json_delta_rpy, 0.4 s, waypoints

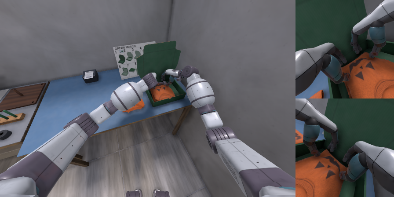R 876 -160 867, 14 25 -96, 79 56 27, 42, tips 22 27 153, 30 89 155, 6 90 154. L 839 -52 868, 27 -11 -96, -96 -3 -27, 43, tips 22 -26 153, 30 -89 154, 6 -89 154. Base. Head 0 50. Camera 184 0 1456, 64 0 -77, 0 -100 0

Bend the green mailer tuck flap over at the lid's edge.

{"right": {"position": {"x": -14.2, "y": -4.8, "z": 63.9}, "rotation": {"roll": 3.5, "pitch": -4.8, "yaw": 0.2}, "thumb": {"thumb_x": -0.1, "thumb_y": 0.0, "thumb_z": -0.1}, "index": {"index_x": 0.0, "index_y": -0.1, "index_z": 0.0}, "middle": {"middle_x": 0.0, "middle_y": -0.1, "middle_z": 0.0}}, "left": {"position": {"x": -14.8, "y": -5.3, "z": 63.5}, "rotation": {"roll": 0.3, "pitch": -6.2, "yaw": 0.0}, "index": {"index_x": 0.0, "index_y": 0.1, "index_z": 0.0}, "middle": {"middle_x": 0.0, "middle_y": 0.5, "middle_z": 0.1}}, "base": {"forward": 0.0, "left": 0.2, "turn_left": 0.0}}
